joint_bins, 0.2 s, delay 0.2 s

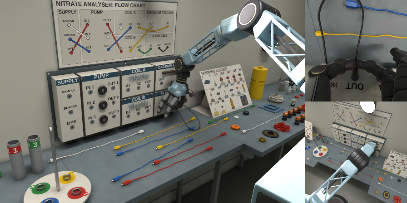R joints 34 61 21 70 -22 43 -95, 880 -317 86, 17 -1 -99, 7 100 0, 0, tips 0 -11 158, 30 94 176, 0 8 161, -30 95 176. Torso joints 522. Base. Camera 13 701 652, 67 -65 -37, -68 -73 3

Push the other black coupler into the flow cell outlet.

134 122 132 142 127 106 125 0 128 126 131 128 130 127 128 132 133 128 131 127 128 128 128 128
